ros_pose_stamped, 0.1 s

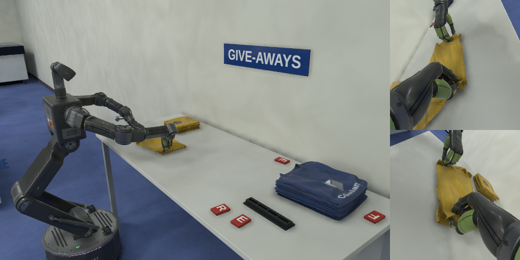R 521 -353 23, 6 15 -99, 27 95 16, 17, tips 16 34 122, 21 65 124, 4 68 125, -12 66 122, -28 69 109. L 453 -96 28, 0 -4 -100, -49 87 -4, 0, tips 15 -49 120, 21 -60 126, 2 -56 124, -13 -52 122, -27 -53 110. Base. Camera -386 -2026 828, 53 78 -34, 82 -57 -3
right_pose: {position: {x: 0.5214, y: -0.3530, z: 0.0233}, orientation: {x: 0.140, y: 0.987, z: 0.079, w: 0.019}}
right_gripper: {position: 0.0174}
right_thumb: {thumb_x: 0.0157, thumb_y: 0.0339, thumb_z: 0.1221}
right_index: {index_x: 0.0207, index_y: 0.0650, index_z: 0.1244}
right_middle: {middle_x: 0.0042, middle_y: 0.0676, middle_z: 0.1246}
right_ring: {ring_x: -0.0124, ring_y: 0.0665, ring_z: 0.1220}
right_little: {little_x: -0.0280, little_y: 0.0688, little_z: 0.1093}
left_pose: {position: {x: 0.4534, y: -0.0962, z: 0.0283}, orientation: {x: 0.252, y: -0.967, z: 0.020, w: 0.003}}
left_gripper: {position: 0.0000}
left_thumb: {thumb_x: 0.0147, thumb_y: -0.0487, thumb_z: 0.1201}
left_index: {index_x: 0.0211, index_y: -0.0597, index_z: 0.1256}
left_middle: {middle_x: 0.0022, middle_y: -0.0559, middle_z: 0.1245}
left_ring: {ring_x: -0.0125, ring_y: -0.0523, ring_z: 0.1220}
left_little: {little_x: -0.0273, little_y: -0.0532, little_z: 0.1096}
base: {forward: 0.0000, left: 0.0000, turn_left: 0.000}

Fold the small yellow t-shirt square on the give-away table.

right_pose: {position: {x: 0.5224, y: -0.3510, z: 0.0228}, orientation: {x: 0.140, y: 0.987, z: 0.079, w: 0.019}}
right_gripper: {position: 0.0229}
right_thumb: {thumb_x: 0.0147, thumb_y: 0.0279, thumb_z: 0.1241}
right_index: {index_x: 0.0207, index_y: 0.0659, index_z: 0.1254}
right_middle: {middle_x: 0.0042, middle_y: 0.0665, middle_z: 0.1256}
right_ring: {ring_x: -0.0124, ring_y: 0.0635, ring_z: 0.1220}
right_little: {little_x: -0.0270, little_y: 0.0658, little_z: 0.1093}
left_thumb: {thumb_x: 0.0209, thumb_y: -0.0792, thumb_z: 0.0998}
left_index: {index_x: 0.0196, index_y: -0.0332, index_z: 0.1133}
left_middle: {middle_x: 0.0042, middle_y: -0.0449, middle_z: 0.1191}
left_ring: {ring_x: -0.0125, ring_y: -0.0519, ring_z: 0.1219}
left_little: {little_x: -0.0272, little_y: -0.0531, little_z: 0.1096}
base: {forward: 0.0000, left: 0.0001, turn_left: 0.000}
